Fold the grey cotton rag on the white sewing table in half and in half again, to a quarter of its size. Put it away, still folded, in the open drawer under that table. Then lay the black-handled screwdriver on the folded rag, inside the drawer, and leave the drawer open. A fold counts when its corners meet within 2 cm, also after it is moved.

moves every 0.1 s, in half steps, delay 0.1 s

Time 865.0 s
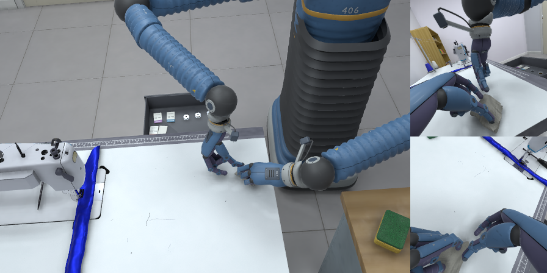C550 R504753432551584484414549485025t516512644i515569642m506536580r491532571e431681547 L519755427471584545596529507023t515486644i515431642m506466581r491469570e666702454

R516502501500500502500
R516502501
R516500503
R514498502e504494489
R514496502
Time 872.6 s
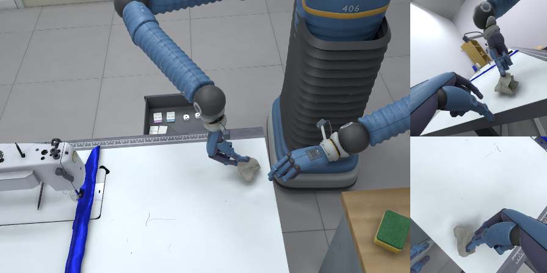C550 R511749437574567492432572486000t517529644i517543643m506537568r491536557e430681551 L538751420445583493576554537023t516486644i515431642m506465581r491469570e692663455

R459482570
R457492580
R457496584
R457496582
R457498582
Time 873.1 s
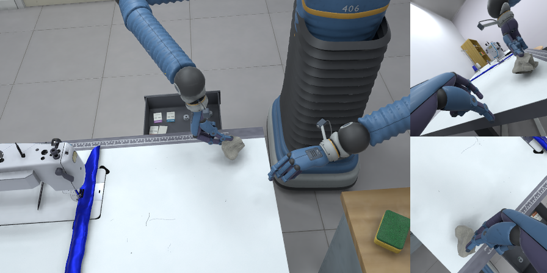C550 R499746456575565494435574486000t517529644i517543643m506537568r491536557e425684573 L538751421445583493576554537023t516486644i515431642m506465581r491469570e692663455

R457498582
R455498583
R457496584
R457498582e510518593 Le494506499
R457498582e514520592
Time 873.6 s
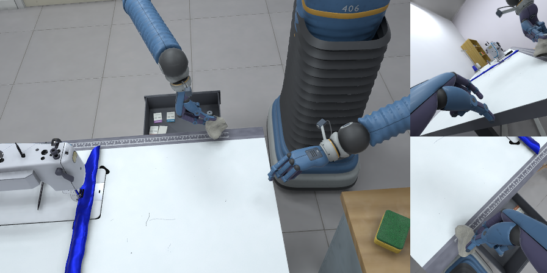C550 R487746478575565494435574486000t517529644i517543643m506537568r491536557e425687600 L538751421445583493576554537023t516486644i515431642m506465581r491469570e692663455

R455502581e516518590
R458510578e519512587
R466528565
R475544548
R485560528
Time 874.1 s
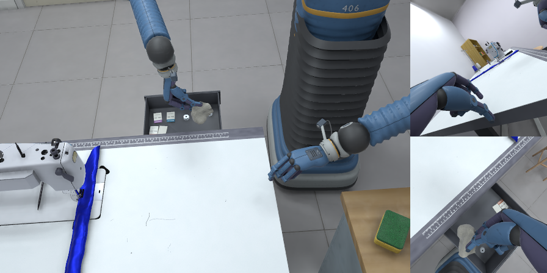C550 R476751497576565494435575486000t517529644i517543643m506537568r491536557e430692625 L538751421445583493576554537023t516486644i515431642m506465581r491469570e692663455

R492568513e500502502
R497570506
R497570504
R498558502500500502500
R496546501497500504500
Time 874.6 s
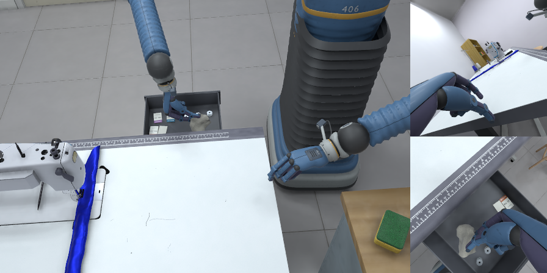C550 R474770500576565495435575487000t517529644i517543643m506537568r491536557e430691627 L538751420445583493576554537023t516486644i515431642m506465581r491469570e692663455

R492534501497500508500
R490522500496500511500e497504493
R490518500496500513500
R488516498494500511500
R488518500496498509500
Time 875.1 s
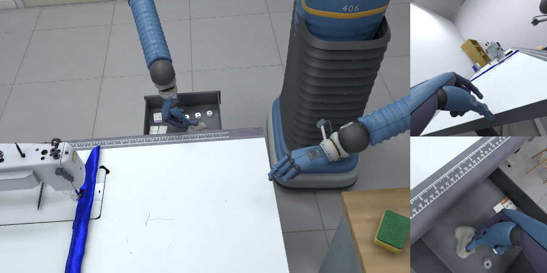C550 R471779499570571493429569484000t517529644i517543643m506537568r491536557e430691625 L538751420445583493576554537023t516486644i515431642m506465581r491469570e692663455

R490512500496498509500
R494506499497500508500
R500500502
R502496502
hold
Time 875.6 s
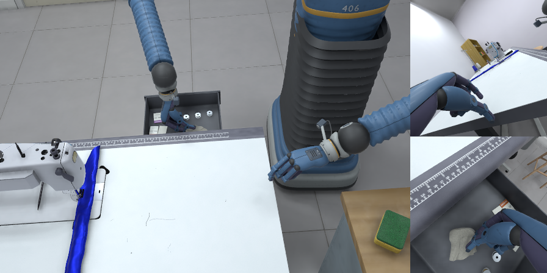C550 R469782499566574492426564482000t517529644i517543643m506537568r491536557e430690625 L538751420445583493576554537023t516486644i515431642m506465581r491469570e692663455

hold
Rt499511499i500491494m500499501r500498503
R502494502t498503500i499504498m500497507r500498506
Rt498498500i498512499m500496508r500496510
R500494502t499496500i499513500m500498509r500499507
R500494502t498496500r500499506
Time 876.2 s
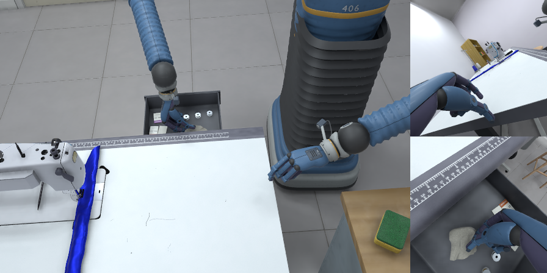C550 R469782499566574492426564482000t516529644i516552642m506534573r491532566e430690625 L538751420445583493576554537023t516486644i515431642m506465581r491469570e692663455

R500492502i500503500m500501506r500499504
Rt499499500m500500503
R500494502t499500500m500500503
R493494503
R487492506
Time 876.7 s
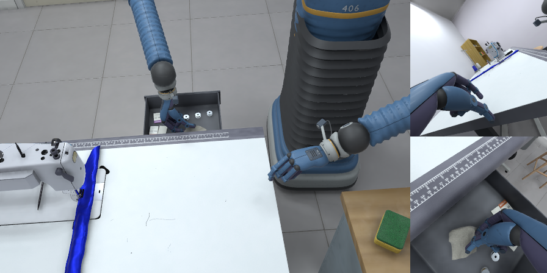C550 R468781499566574492426564482005t516526644i515558642m506534578r491531571e430690626 L538751420445583493576554537023t516486644i515431642m506465581r491469570e692663455

R485492505
R485494505
R484494507
R486492508
R487490506e501508504
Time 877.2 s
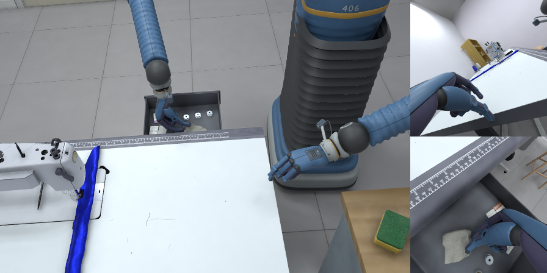C550 R463780501566574492426564482004t516526644i515558642m506534578r491531571e431690628 L538751420445583493576554537023t516486644i515431642m506465581r491469570e692663455

R487490506
R491486504499500504500
R495480503496498511500t499500499m500501503
R499466504494496519500
R503456505493494525500
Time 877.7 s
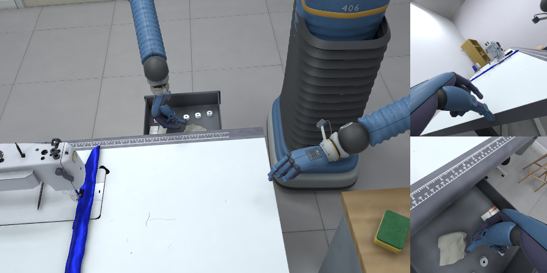C550 R460778501562578491423560480003t516527644i515558642m506534578r491531571e432690631 L538751420445583493576554537023t516486644i515431642m506465581r491469570e692664455

R509460504493494529500m500500503
R513468504492492531500e501498506
R515474507492490533500e501500504
R515474507492490533500t499497499e500496502
R517478507492490531500e500498502
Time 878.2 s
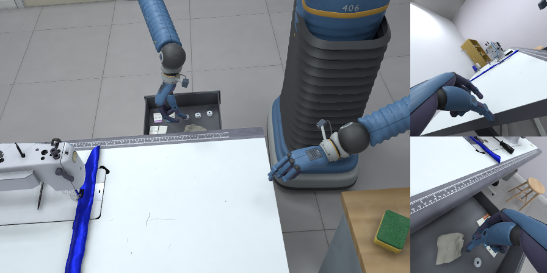C550 R461770502539591489411535471002t517529644i515558642m506534579r491531571e433689634 L538751420445583493576554537023t516486644i515431642m506465581r491469570e692664455

R515480507493490529500
R513488506494494521500
R510482502496496513500
R505492505499498508500 L502494502
hold
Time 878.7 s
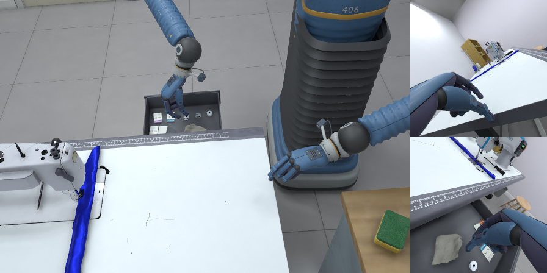C550 R463767503521597486408515464002t517529644i515558642m506534580r491531571e433689635 L538751420445583493576554537023t516486644i515431642m506465581r491469570e692663455

hold
R502496500
R502494500 L502494502
R498490500500502500500 L507482507501498496500
R496484499500504500500 L514468515503494492500e479434513
R492478499500506500500 L524448525506488489500e473392526
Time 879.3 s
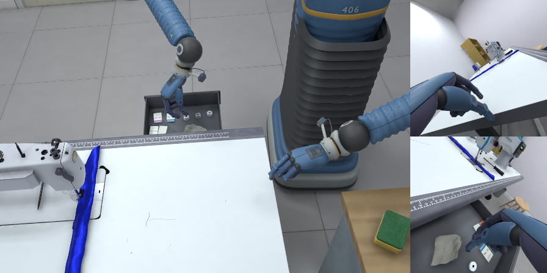C550 R463766503520597486408514465002t517529644i515558642m506534580r491531571e433689634 L539749421446584493576552538023t516486644i515431642m506465581r491469570e691660456

R490472498502508500500 L532442534509484483500e464362540
R487464496504510501500 L542440538509480481500e464354552
R483458491504512503500 L551448544509480483500e472370556
R483458491504512503500 L557460547509482483500e482390556
R483456491504512501500 L561462547509482483500e488402557
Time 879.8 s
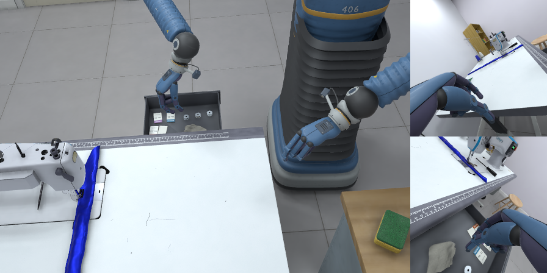C550 R459758501518597486405514473002t517529644i515558642m506534580r491531571e432689632 L550736431459591492575538554023t516486644i515431642m506465581r491469570e686627467

R483458491504512501500 L560466549509482483500e488410557
R485458491504512501500 L561466547509482485500e487414559
R487462494502510502500 L559466547509484485500e487422559
R489470496502508502500 L555472546511484486500e488430557
R492476497502506500500 L542476536508488489500e490448545
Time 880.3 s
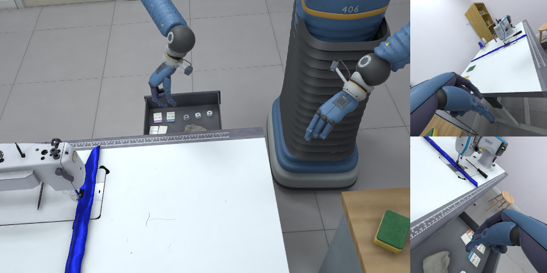C550 R454748499516598487402514484002t517529644i515558642m506534580r491531571e431689628 L566729443473596494569523568023t516486644i515431642m506465581r491469570e687604482

R496484497502504500500m500501502 L528482523506492491500e490466531
R498492500 L516490513e489484514
R500494500 Le487494506
Rm500500502
hold
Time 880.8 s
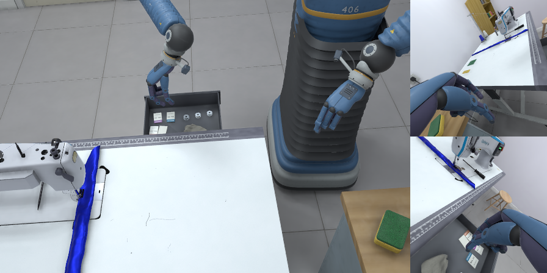C550 R453746499516598488402514486002t517529644i515558642m506535580r491531571e430689627 L571726448478598497567517572023t516486644i515431642m506465581r491469570e688596489

hold
Rt498491499i500507502m500500506r500500501
Rt498475500i500525504m499507527r500499516
Rt499459498i501539502m498531551r498514546
Rt500457495i504540498m499567553r497551561
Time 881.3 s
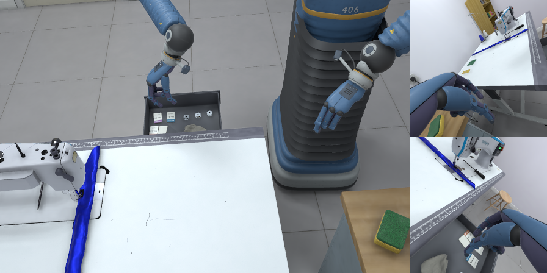C550 R453746499516598488402514486028t515513645i516576646m505537601r491530582e430689627 L571726448478598497567517572023t516486644i515431642m506465581r491469570e687596490

Rt500469494i503527496m501565531r497577545
Rt500482495i506513497r501554518
Rm501516499r502523501
Rt500497499r501512498
hold
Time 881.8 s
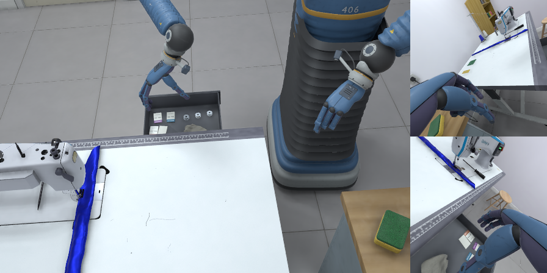C550 R453746499516598488402514486116t516474639i523611642m506609643r490603638e430689627 L571726448478598497567517572023t516486644i515431642m506465581r491469570e687596490

R496496499t499514503i500497500m500498499r500497499
R481494494t499522503i500493500m500494499r500488500
R460492487500502502500t500522503i500491500m500491499r500488500
R439492477497502504500t500511501i500490500m500490500r500490500
R426492470t500506501i500490500m500490500r500491500
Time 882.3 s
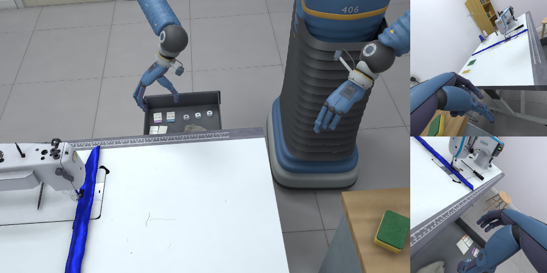C550 R447746496515598488402513487091t515496642i523602642m506603642r490598637e430689626 L571726448478598497567517572023t516486644i515431642m506465581r491469570e687596490

R420490469497500504500i500490500m500490500r500490500e496502487
R420490469497502506500i500490500m500490500r500490500e495504485
R420490469i500490500m500489500r500489500e493504481
R421486467497500504500i500489500m500489500r500489500
R420492469497500506500t500505499i500489500m500489500r500495500 L504498503
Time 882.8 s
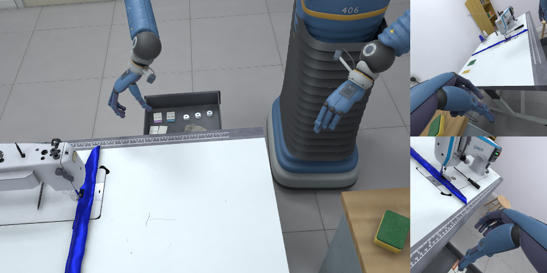C550 R425744487513598486401511487072t515498643i523585642m506585642r490581637e429689623 L571726447478598497567517572023t516486644i515431642m506465581r491469570e687596490

R418492469497502506500t500505500i500489500m500490500r500496500
R418490469497502506500t500507501i500495500m500495500r500497500
R420490469t500504500i500497500m500496500
R420488469497502506500t500505501e492502466
R420488469495502505500t500502501i500498500m500499500e493504462
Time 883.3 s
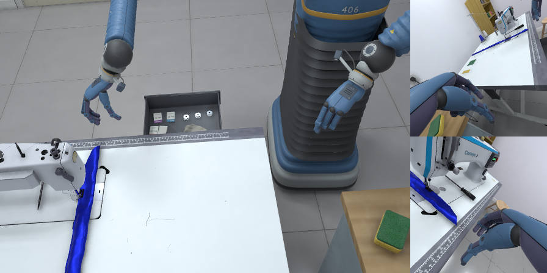C550 R402743479509598484401508488053t515506644i523574642m506574642r490574637e427688616 L571726448478598497567517572023t516486644i515431642m506465581r491469570e688596490

R420488469t500508501i500495499m500498499e493502462
R420492469497500504500t500501500i501500500m501500500
R420490469497502506500t500503500i500499500m500499500
R420488469497502506500t500498499i500503500m500501500
R420488469497502506500
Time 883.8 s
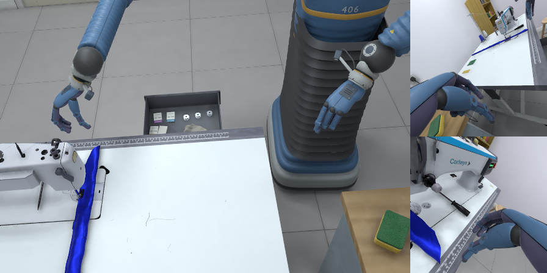C550 R380741470506598482401504489046t515511644i523571642m506572642r490574637e426688606 L571726448478598497567517572023t516486644i515431642m506465581r491469570e688596489

R420490469497500506500m500501500
R422490472497500506500t500499500
R430490473497502506500
R447490478
R466492488
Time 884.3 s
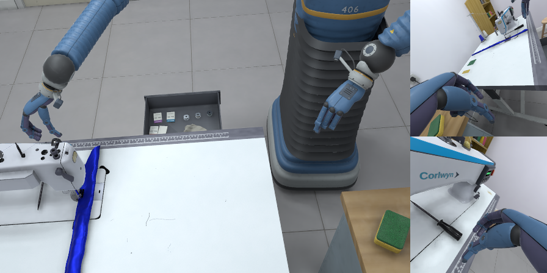C550 R359740462503598480401501489048t515510644i523573642m506573642r490574637e425686593 L571726448478598497567517572023t516486644i515431642m506465581r491469570e688596490

R487494496
hold
hold
R502504490500498502500
R501514474500496502500
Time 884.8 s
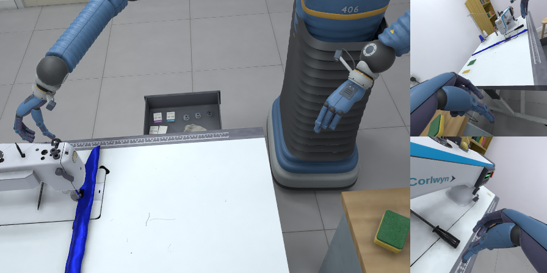C550 R356740460502598480401500490049t515510644i523573642m506573642r490574637e425686590 L571726448478598497567517572023t516486644i515431642m506465581r491469570e688596490

R500526457500492500500
R497534449498490500500
R497536451498492502500
R499534461500494502500
R500530476500496502500
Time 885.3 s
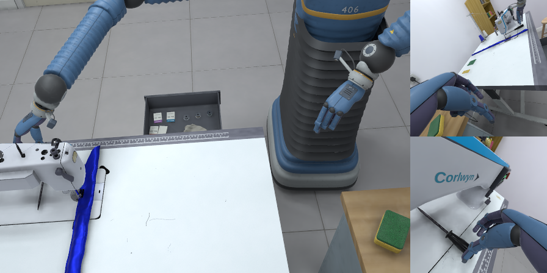C550 R355749448503598479402500482049t515510644i523573642m506573642r490574637e425687579 L571726447478598497567517572023t516486644i515431642m506465581r491469570e688596489

R500528488
R503524496
R502520498
R502510502
R502500502
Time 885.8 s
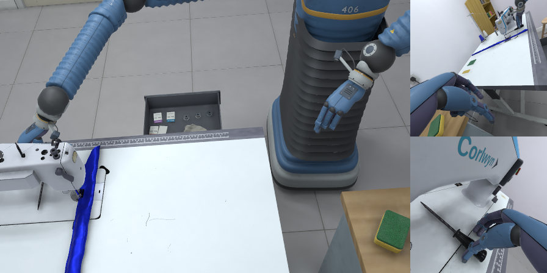C550 R354757445503598480402499481049t515510644i523573642m506573642r490574637e425688575 L571726448478598497567517572023t516486644i515431642m506465581r491469570e688596490

hold
hold
R502494500
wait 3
Rt500503500i500498500m500497500r500497500
Rt500505500i500496500m500495500r500495500
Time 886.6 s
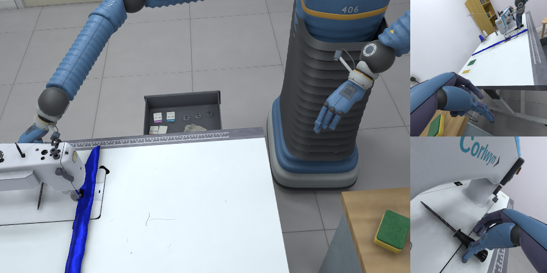C550 R354757445503598479402499481048t515510644i523573642m506573642r490574637e425688574 L571726448478598497567517572023t516486644i515431642m506465581r491469570e688596490

Rt500505500
Rt500505500i500496500m500496500r500495500
Rt500505500i500496500m500496500r500495500
Rt500505500m500496500r500495500
Rt500505500i500496500m500496500r500495500
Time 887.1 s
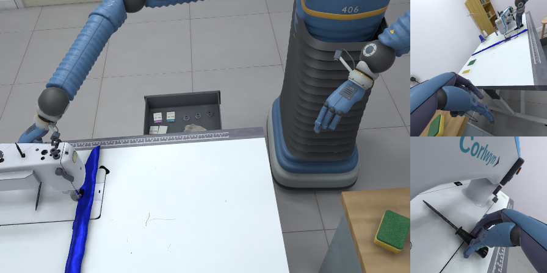C550 R354757445503598479402499481032t515519644i523567642m506566642r490566637e425688574 L571726448478598497567517572023t516486644i515431642m506465581r491469570e688596490

Rt500505500i500496501m500496501r500496500
Rt500505500i500496501m500496501r500495500
Rt499500500i500495500m500495500r500495500
Rt500503500i500498499m500499499r499500500
Rt500510500i499497498m500499498r500499500
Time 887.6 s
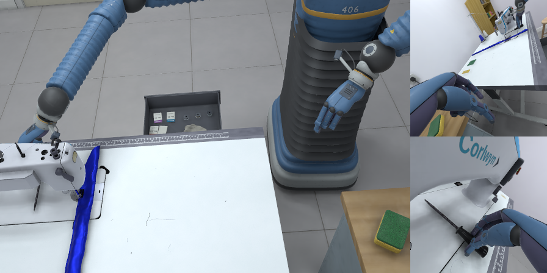C550 R354757445503598479402499481025t515521644i523562643m506560643r490560638e425688574 L571726448478598497567517572023t516486644i515431642m506465581r491469570e688596490

Rt501516500i499495498m500498498r500499499
Rt500515500i499493498
Rm500496499r500497499
Ri499492498r500498499
hold
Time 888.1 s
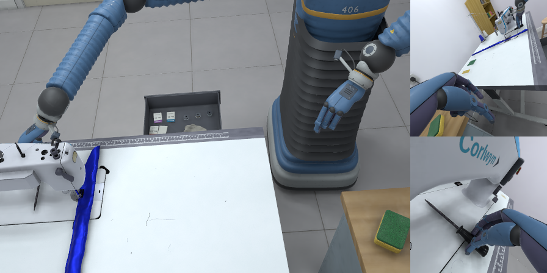C550 R354757445503598479402499481023t515524644i523562642m506561642r489561637e425688574 L571726448478598497567517572023t516486644i515431642m506465581r491469570e688596490

Rt501514500
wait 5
R503478509
R501462516
R501454527
R501456539
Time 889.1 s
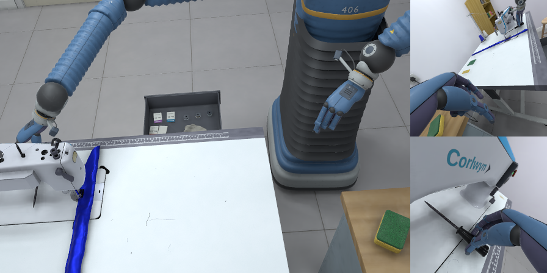C550 R354753447503598479402499481023t515524645i523562642m506561642r489561637e425688577 L571726448478598497567517572023t516486644i515431642m506465581r491469570e688596490

R500466565
R502480590
R514490602500498498500e501506594 Le487504496
R531494599500494498500
R556498585500482498500
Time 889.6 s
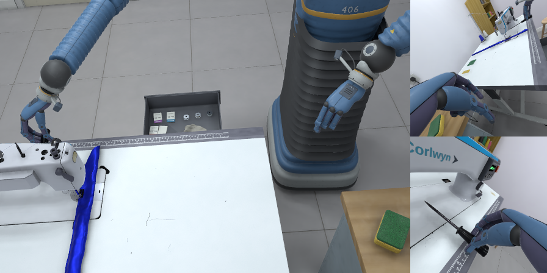C550 R356748467503598479402499480023t515524645i523562642m506561642r489561637e425687595 L571726448478598497567517572023t516486644i515431642m506465581r491469570e688596490

R575502568500470500500
R591502547500464500500
R600504540500462498500e516504570
R607506538500462498500e517508564
R607506538500462498500e518508560
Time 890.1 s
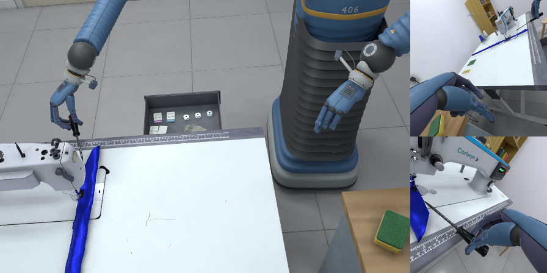C550 R378750482508598481411499454023t515524645i523562642m506561642r489561637e429688621 L571726448478598497567517572023t516486644i515431642m506465581r491469570e688596490

R607504536500462498500
R607504536500462498500
R607506536500462498500e518496548
R607504536500462498500e519504544
R607504536500462498500e519500544
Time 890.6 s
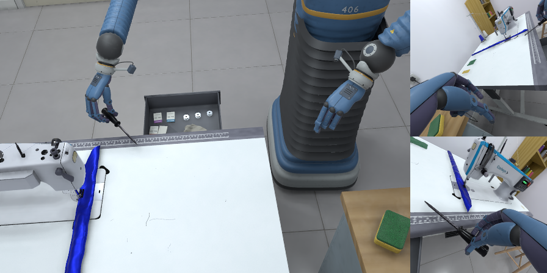C550 R406752492514598486432499427023t515524645i523562642m506561642r489561637e434689638 L571726448478598497567517572023t516486644i515431642m506465581r491469570e688596489

R607508536500464498500e518498538
R605506535500464498500e516494533
R605506535500462498500e516498533
R602502533500464498500e513496527
R594504531500468498500e511496518
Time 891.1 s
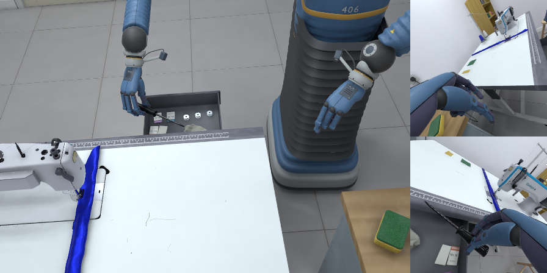C550 R434755502518598491460499408023t515524645i523562642m506561642r489561637e440688649 L571726448478598497567517572023t516486644i515431642m506465581r491469570e688596489

R573502523500474498500e507498516
R550502517500482498500
R525498509
hold
R502496500
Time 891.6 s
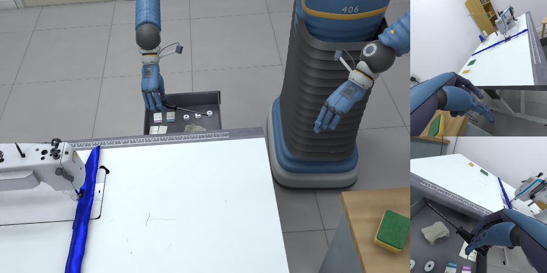C550 R448756506520598495475500403023t515524645i523562642m506561642r489561637e442688654 L571726448478598497567517572023t516486644i515431642m506465581r491469570e687596489

R502496500
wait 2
R504512501
R504534501500502500500
R504556501500504500500e492506486
R506568499500506502500e491512484
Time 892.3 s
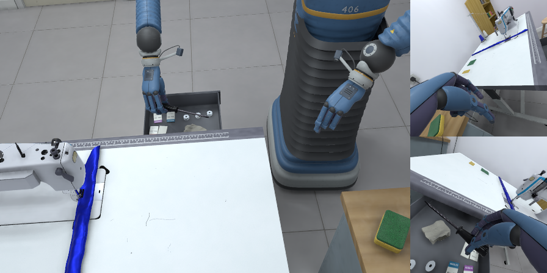C550 R449760506521598495475500403023t515524645i523562642m506561642r489561637e442687653 L571726448478598497567517572023t516486644i515431642m506465581r491469570e688596489

R513560496500512502500
R521544496500520500500
R525526498502526498500
R527510499502532498500e497530493
R527500497500536500500e498534489
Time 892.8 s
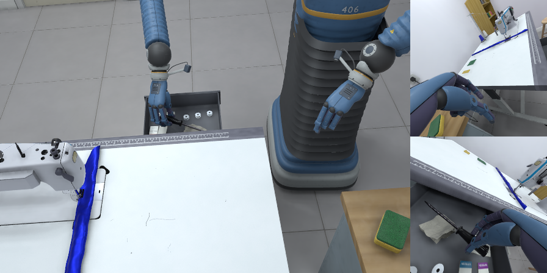C550 R452775505520598493461501408023t515524645i523562642m506561642r489561637e440691649 L571726448478598497567517572023t516486644i515431642m506465581r491469570e688596489

R531498495500536500500e496536487
R532496493502536498500
R531498495502536498500
R532494493500536500500
R531496495500534500500
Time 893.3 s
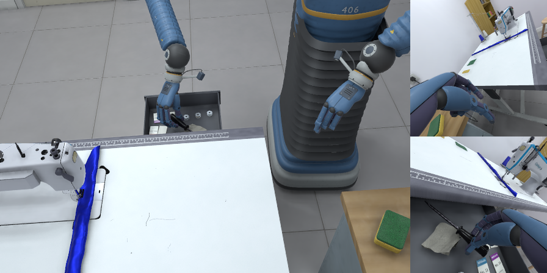C550 R460775503518598488433503426023t515524645i523562642m506561642r489561637e439699646 L571726448478598497567517572023t516486644i515431642m506465581r491469570e687596490

R531498495502534498500e481512456
R532496493502536498500e479512445
R530496493502536498500e478506443
R529498495502532498500
R523498498502526500500
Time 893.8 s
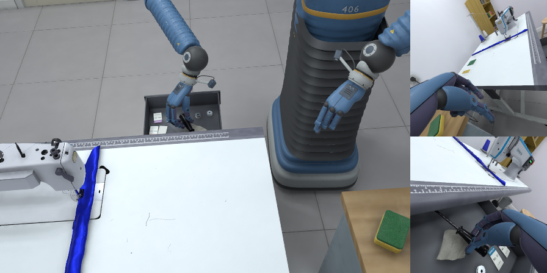C550 R467776501514598483413504452023t515524645i523562642m506561642r489561637e434702635 L571726448478598497567517572023t516486644i515431642m506465581r491469570e687596489

R516502501502520500500e481480456
R512506500500512502500e486480463
R508512499499504504500e488482474
R506514501499500504500e492482474
R504518503499498504500e492478478
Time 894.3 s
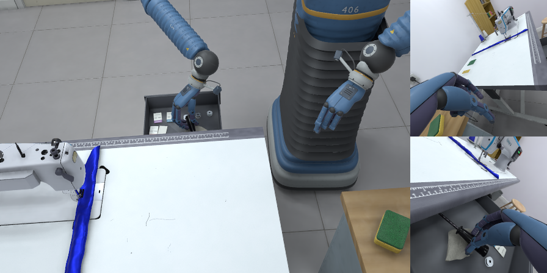C550 R471778500510598482406504466023t515524645i523562642m506561642r489561637e430698624 L571726447478598497567517572023t516486644i515431642m506465581r491469570e687596490

R502518500497500504500e492478476
R502514502497500504500
R504506503499500504500
hold
hold
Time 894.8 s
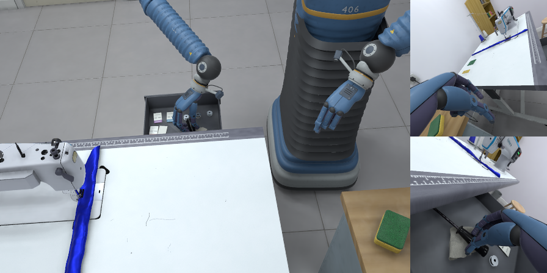C550 R471783500507598480406500466023t515524645i523562642m506561642r489561637e429694620 L571726448478598497567517572023t516486644i515431642m506465581r491469570e687596489

hold
hold
hold
R500498500
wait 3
Rt500512500i499494498r500499500
Rt500503501i500499499m500501500r500504500
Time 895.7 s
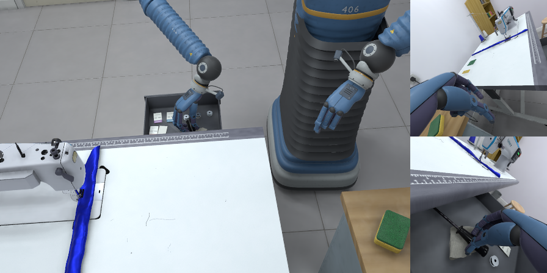C550 R471783500507598481406500466023t515524645i523562642m506561642r489561637e429694620 L571726448478598497567517572023t516486644i515431642m506465581r491469570e687596489

Rt500493500i500505500m500507500r500506500
Rt500489500i500507500m500508500r500506500
Rt500489499i500506500r500506500
Rt500495499
hold
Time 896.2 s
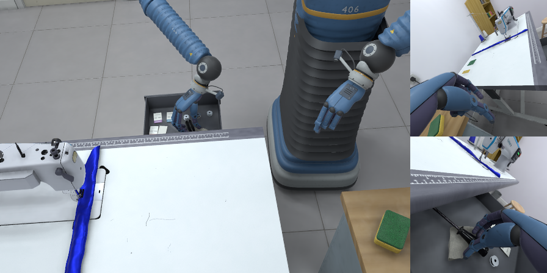C550 R471783500507598481406500466040t515514645i523569642m506569642r489568638e429694620 L571726448478598497567517572023t516486644i515431642m506465581r491469570e687596489

hold
hold
Rt500499500
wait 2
R500478502501500496500
R500458502501500492500
R498440500504500489500
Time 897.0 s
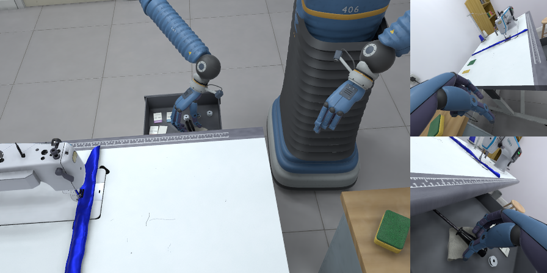C550 R471781500509598481406502466041t515513644i523570642m506570642r489570637e429694621 L571726448478598497567517572023t516486644i515431642m506465581r491469570e687596489

R498432500504500487500
R492428501504500487500
R484428501504500489500e511514530
R469418501e510516534
R457408502e510510532
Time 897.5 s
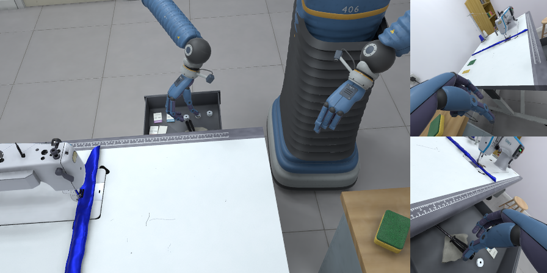C550 R468763500520597485407514466041t515513644i523570642m506570642r489570637e432696629 L571726448478598497567517572023t516486644i515431642m506465581r491469570e688596489

R451408503e509508528
R453414504500500500500e509510520
R463432503e506508513
R475454502
R489478502
